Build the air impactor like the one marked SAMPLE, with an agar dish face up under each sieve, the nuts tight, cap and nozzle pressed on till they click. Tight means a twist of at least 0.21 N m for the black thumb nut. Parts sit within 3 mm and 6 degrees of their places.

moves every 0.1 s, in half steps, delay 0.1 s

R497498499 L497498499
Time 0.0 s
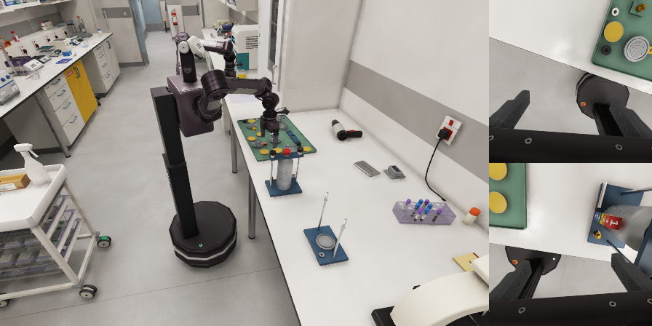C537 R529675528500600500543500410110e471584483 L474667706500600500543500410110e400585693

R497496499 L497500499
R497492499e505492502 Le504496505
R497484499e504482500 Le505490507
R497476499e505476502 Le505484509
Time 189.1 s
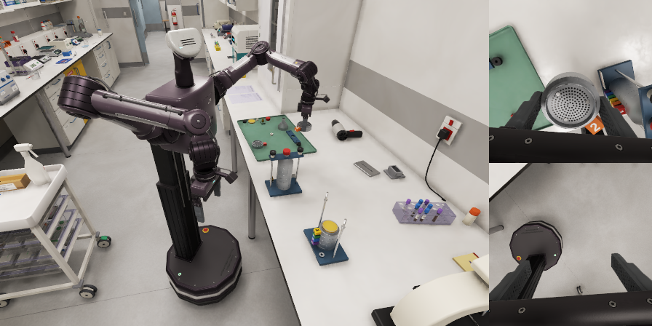C537 R467654391499600500464500407110e394564401 L578661536500600500474500403076e522581585

B531448426
B530451429
B528455435
B525460443
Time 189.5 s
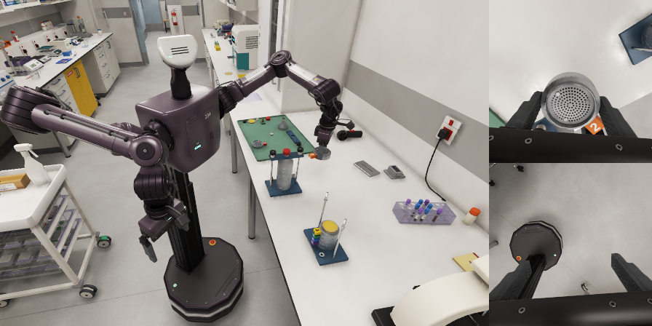C537 R439654354500600501442500419110e369564382 L583661466500600501451501413076e543581524

B521466452
B516474462
B511482473
B507490485
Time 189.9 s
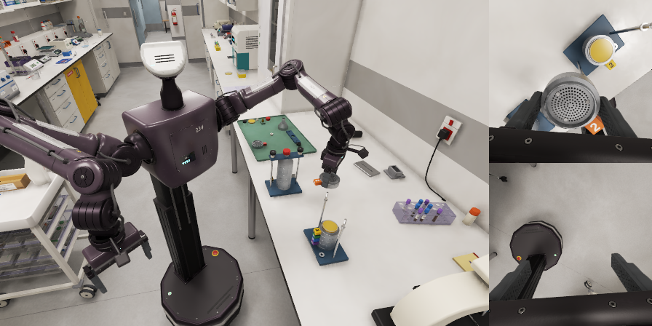C537 R420655338500600501431501428110e356564376 L577661429500600501439501421076e546581496

hold
hold
hold
hold
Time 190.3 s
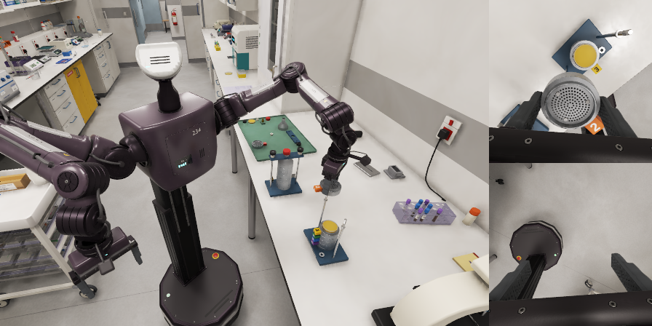C537 R419654337500600500430500429110e356564375 L577661426500600500438500422076e546581493

hold
L499498485
L503500475
L510508458500498500500
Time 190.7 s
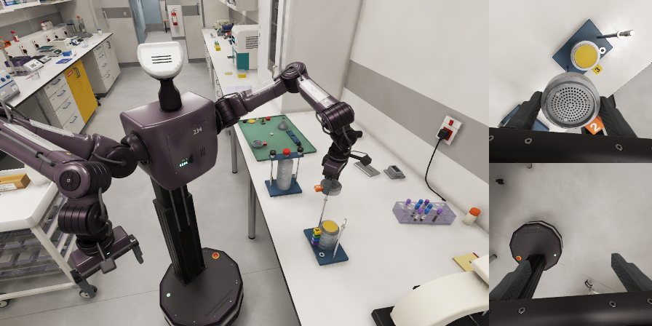C537 R419654337500600500430500429110e356564375 L578661425500600500438500422076e547581492

L514520446500496500500
L511540451
L508560465
L503582486
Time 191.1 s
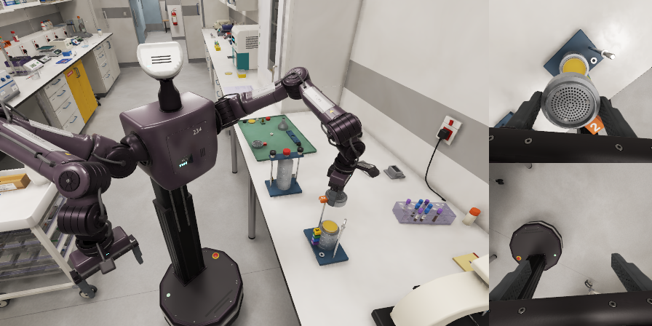C537 R419654336500600500430500429110e356564375 L580668413500600501439501421076e548585478

L500594500e512538487
L500588506
L500570504
L497546503e510538494
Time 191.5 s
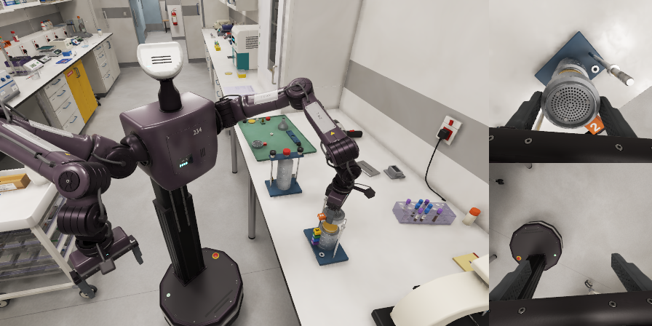C537 R419654337500600500430500429110e356564375 L581687412500600501439500421076e550593475

L499526503e508530499
L499512503
hold
hold
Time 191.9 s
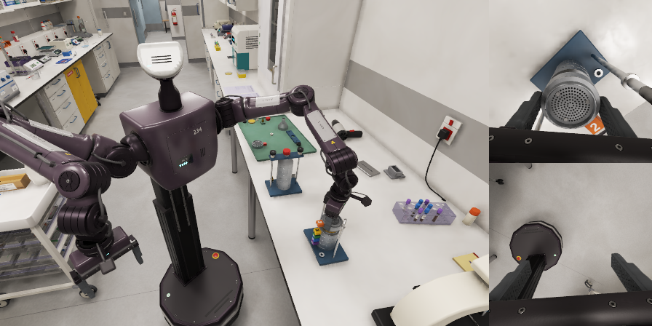C537 R419654337500600500430500429110e356564375 L581693412500600500439500420076e552597476

hold
L497504503
L497512503
L498520505
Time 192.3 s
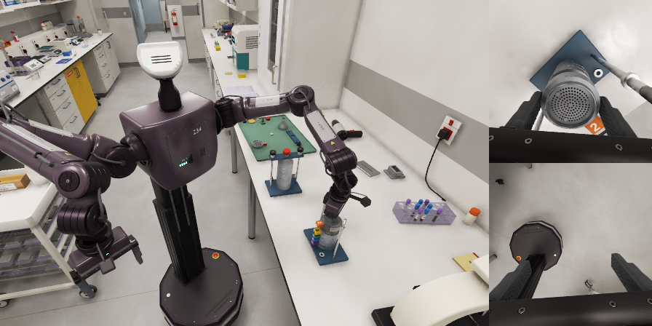C537 R418654337500600500430500429110e356564375 L581694412500600500439500421076e552597476

L500522504
L499520503
L498516501
L498510501
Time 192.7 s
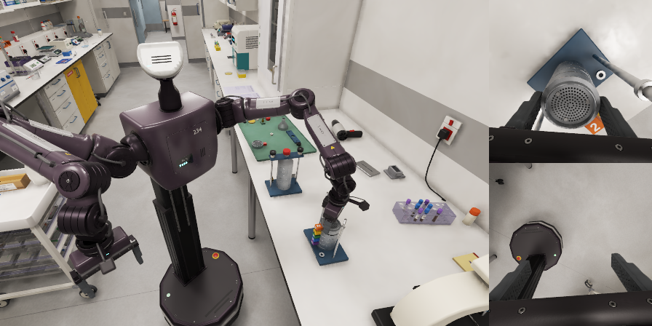C537 R419654337500600500430500429110e356564375 L581699412500600500439500421076e552600475

L499502503
hold
hold
L499500503500502500512
hold
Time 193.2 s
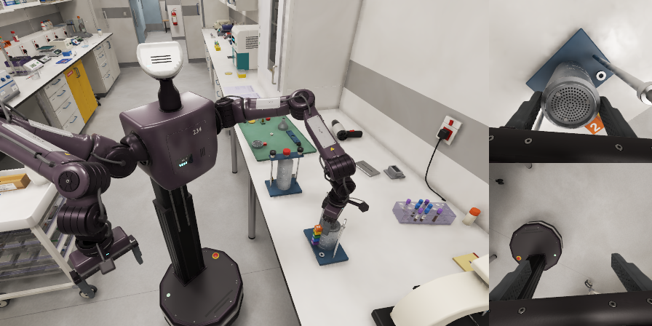C537 R418654337500600500430500429110e356564375 L581699412500600500439500421076e552600475

hold
hold
hold
hold
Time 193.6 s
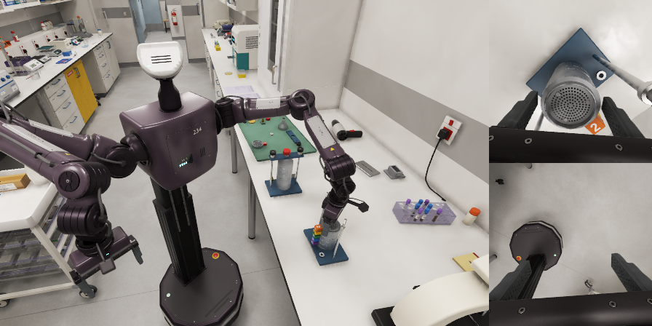C537 R419654337500600500430500429110e356564375 L581700412500600500439500421088e552600475

L499492503
L499478503
L499456503
L497430503
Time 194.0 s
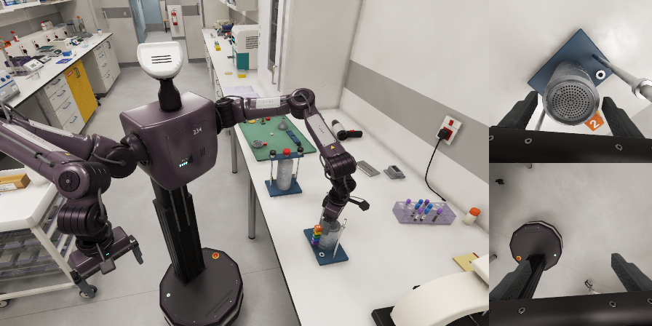C537 R419654337500600500430500429110e356564375 L581695412500600500439500421088e552598476

L497406503
L497390503
L497392508e483450506
L494410519e481448512
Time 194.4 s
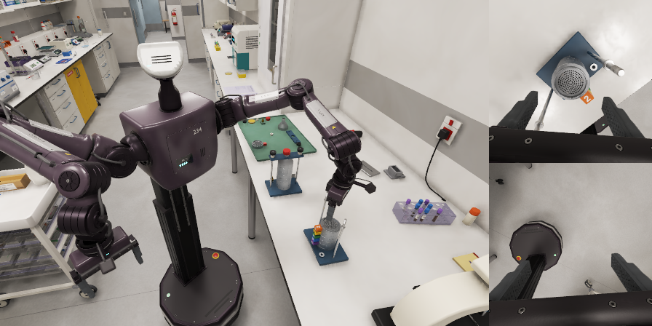C537 R419654337500600500430500429110e356564375 L580675412500600500439500421088e550591479

L493432539500500500500e485458529
L492456563e488466552
L491476567e491476555
L494490552e495490538
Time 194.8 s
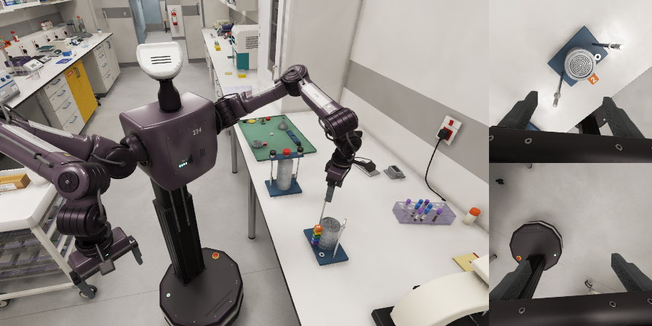C537 R418654337500600500430500429110e356564375 L579662423501600500439500421088e547580490

L496498529
L498500511
hold
hold
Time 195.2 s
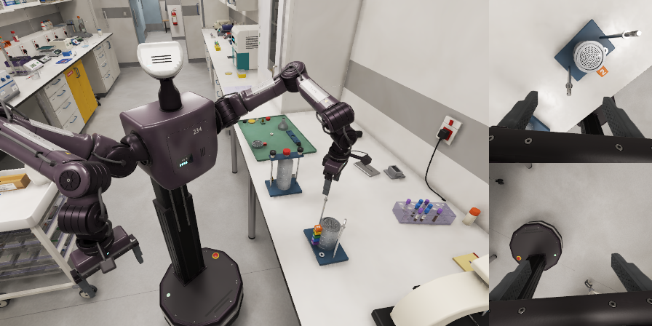C537 R419654337500600500430500429110e356564375 L578662427500600500439500421088e546580494

L496498501
B499502503
B495506510
B490513519
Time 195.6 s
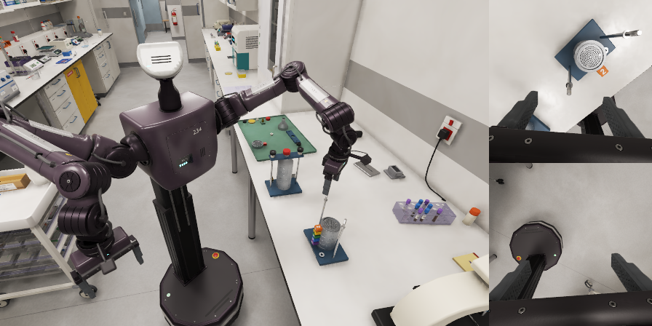C537 R420655337500600501431500428110e357564376 L579662430500600500440500420088e546580497

B485520529
B481526540
B476531549
B471536556
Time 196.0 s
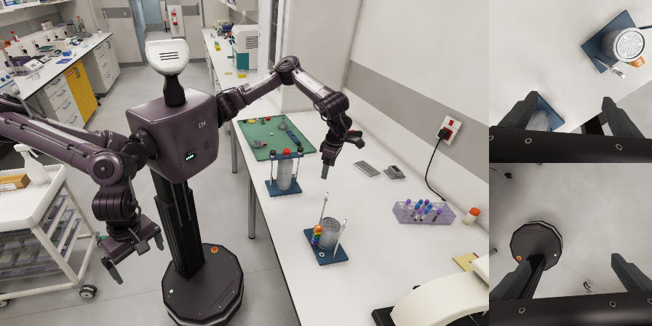C537 R433654348500600501438500422110e364564380 L582662455500600500447500415088e544580515

B467540563
B465543569
B463546573
B461548576
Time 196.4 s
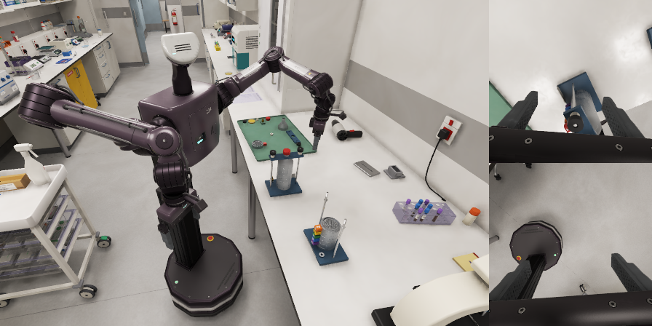C537 R460654379500600500457500410110e387564396 L581662517500600500468500405088e528580570

B459548578
B459548578
B460549578
B461547575
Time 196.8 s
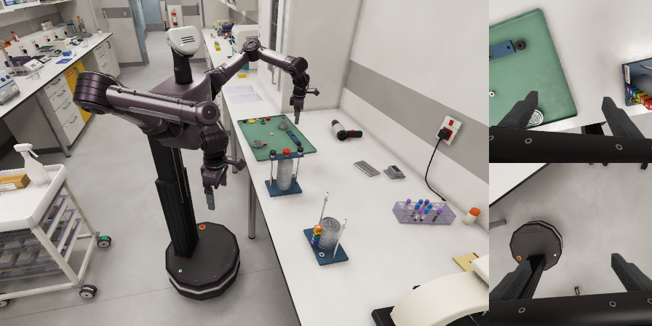C537 R477654413499600500477500403110e401564410 L567662573500600500489500401088e508580608

B463544571
B466541566
B470538560
B474533552
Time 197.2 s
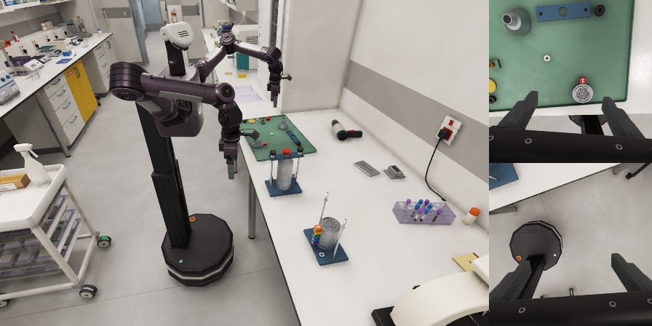C537 R488654454500600500501500400110e416564436 L537662630500600500512500401088e468580654

B479528543
B483522534
B488516525
B493509515
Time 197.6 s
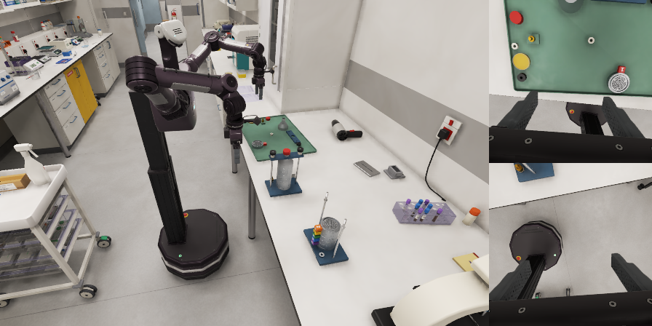C537 R490654473500600500512500401110e421564448 L519662654500600500523500403088e448580670

hold
hold
hold
hold
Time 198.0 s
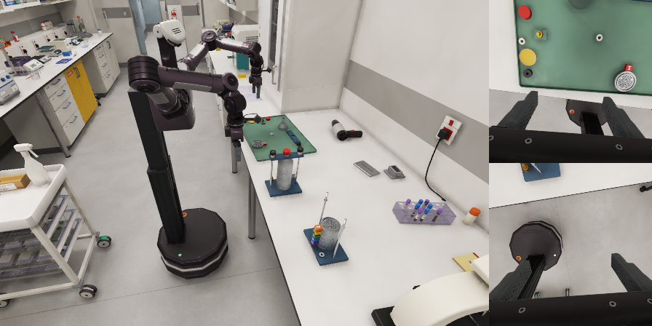C537 R490654474499600500512500401110e421564449 L519662655500600500524500403088e446580671

hold
hold
hold
hold
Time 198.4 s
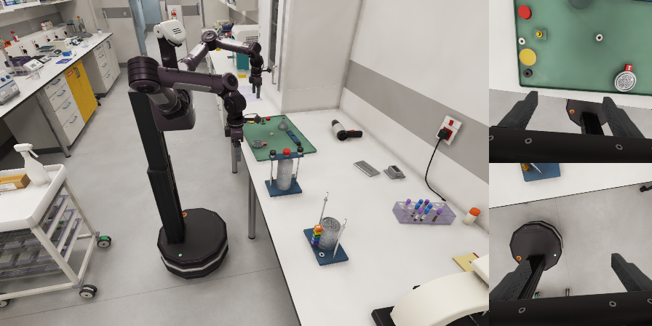C537 R490654474500600500513500401110e421564448 L518662655500600500524500403088e446580672

hold
hold
L496508506500502500500
L493520515500508500500
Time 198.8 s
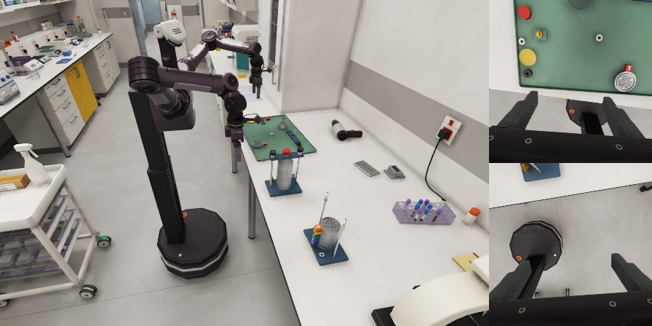C537 R490654474500600500512500401110e421564449 L518662656500600500523500403088e446581672

L490534525500524500500
L491542531500540500500
L493546533500554500500
L493546533500564500479
